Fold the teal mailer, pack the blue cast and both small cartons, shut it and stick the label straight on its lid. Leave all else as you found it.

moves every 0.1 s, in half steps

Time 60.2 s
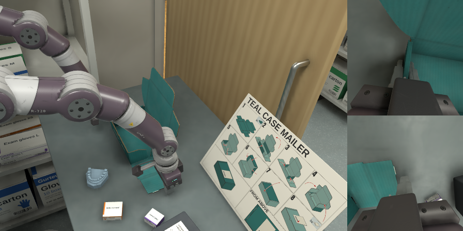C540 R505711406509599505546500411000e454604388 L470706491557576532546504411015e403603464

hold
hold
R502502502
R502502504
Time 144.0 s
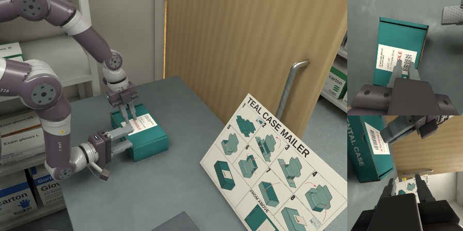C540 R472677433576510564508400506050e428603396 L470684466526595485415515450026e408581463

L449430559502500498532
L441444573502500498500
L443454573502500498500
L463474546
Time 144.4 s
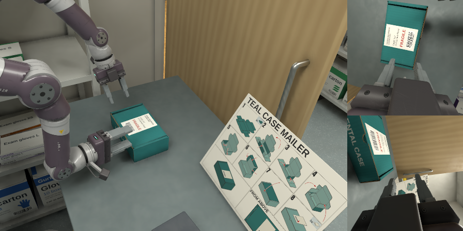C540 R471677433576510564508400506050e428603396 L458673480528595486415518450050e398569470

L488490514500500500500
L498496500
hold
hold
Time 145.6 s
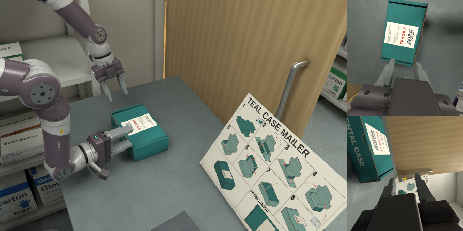C540 R472677433576510564508400506050e428603396 L458673481528595486415518450050e397568471

done
